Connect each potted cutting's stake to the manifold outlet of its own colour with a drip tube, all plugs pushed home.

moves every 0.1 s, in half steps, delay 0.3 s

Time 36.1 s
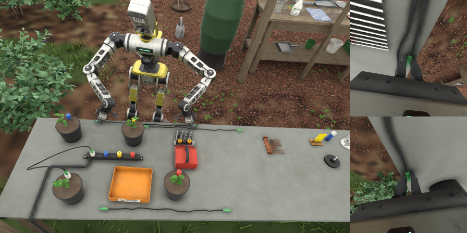C550 R399818501454589500501501400012e384759561 L567819504543590501498500600012e585748558

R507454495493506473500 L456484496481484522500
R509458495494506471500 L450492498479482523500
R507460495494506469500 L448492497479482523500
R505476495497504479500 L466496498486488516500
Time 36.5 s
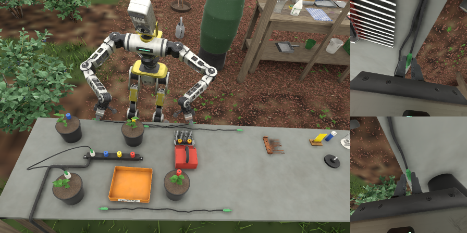C550 R399810501463593499499499400014e380755562 L562813504537593497493506600014e587746559

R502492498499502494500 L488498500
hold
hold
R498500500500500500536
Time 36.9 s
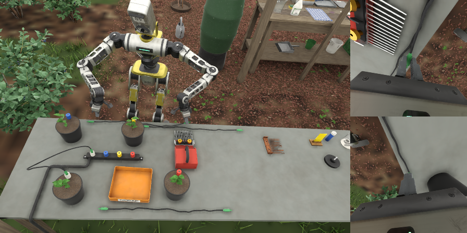C550 R401803500483598496494495400000e375753565 L552812503523596487478519596012e589746562

R492500499501498504500 L500500500
R480502499503496510500
R466506502504492519500
R453510502505490527500
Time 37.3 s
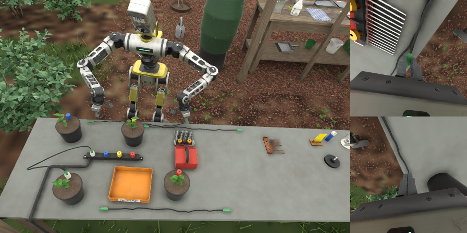C550 R401802500482598496494495400000e375753565 L552812503523596487478518596012e589746562

R451516502505488527500
R457518503503490525500
R467516504502492518500
R481512504503496510500
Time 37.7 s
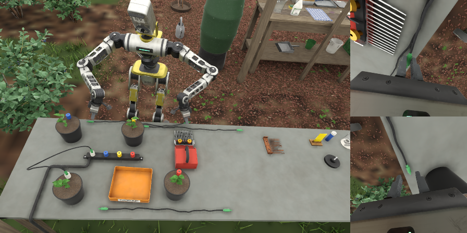C550 R393804500467594497501498400036e375752564 L552812503523596487479518596012e589746562

R492506501501498504500
hold
hold
R500510500
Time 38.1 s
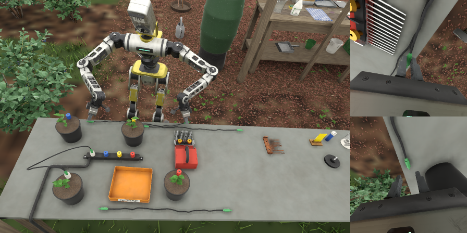C550 R386807501457590497506500400036e375752565 L552812503523596487479518596012e589746562

R500522500
R502536500500500502500
R502544500
R500542500
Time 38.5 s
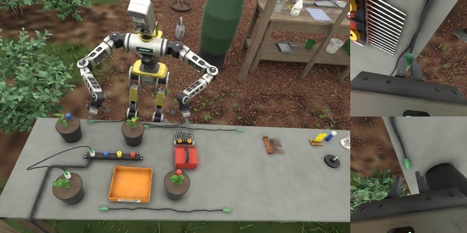C550 R386809501456590497507500400036e375753565 L552812503523596487479518596012e589746562

R500534500
R500522500
R500512500
hold
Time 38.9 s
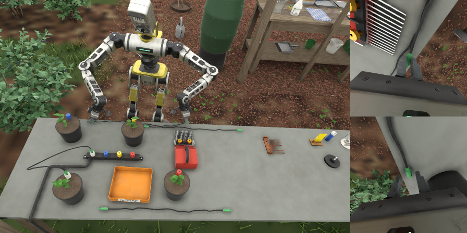C550 R386817501455589497507500400036e377757565 L552812503523596487479518596012e589746562

hold
R500500500500500500464
hold
hold
